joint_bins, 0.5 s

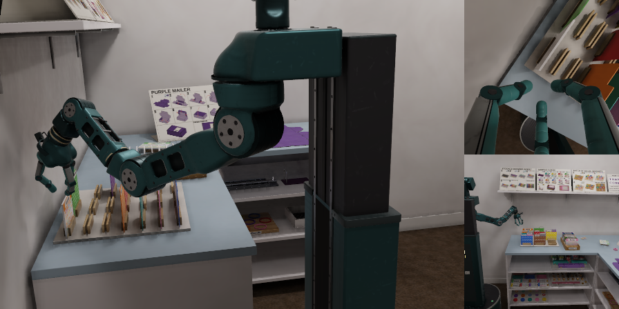R joints 49 59 69 22 -89 125, 511 -480 181, 3 -34 -94, -100 -10 0, 34, tips 0 -25 152, 22 13 153, -22 13 152. Torso joints 579. Base. Camera 269 890 603, -17 -95 -26, -98 18 -4

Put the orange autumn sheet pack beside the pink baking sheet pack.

127 128 127 128 129 128 59 128 128 128 128 128 128 128 128 128 128 175 125 99
